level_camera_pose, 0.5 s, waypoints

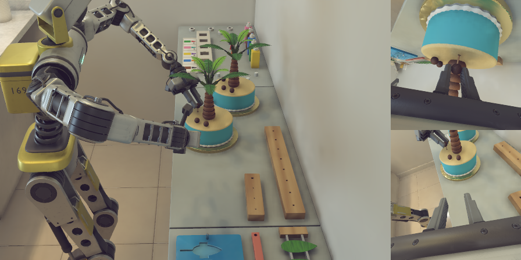R -38 810 1221, 13 57 81, 99 0 -17, 32. L -3 879 1566, 51 58 -64, 78 0 62, 19. Base. Camera 1001, -1 54 84, 100 1 0
R490703555513557581599500483032 L499720641551558436578500562019 B500500500

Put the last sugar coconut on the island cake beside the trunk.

R490703555513558581599501484032 L499723641551557436578500562018
